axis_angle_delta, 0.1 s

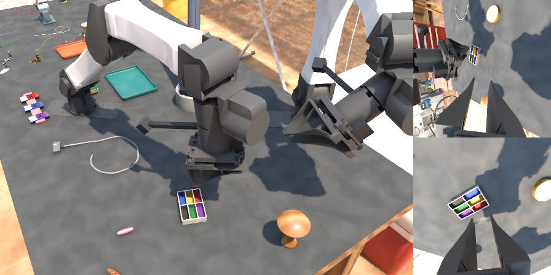R 348 46 68, -3 9 -100, -100 5 3, 29. L 301 221 150, 19 -71 -68, -18 65 -73, 26. Camera 820 103 575, -76 -6 -65, -8 100 0

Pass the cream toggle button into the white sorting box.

right position: 0.1 0.2 -0.8; rotation: -0.25 -0.16 0.96 11.2; gripper: 2.6
left position: 0.0 0.0 0.0; gripper: 2.6
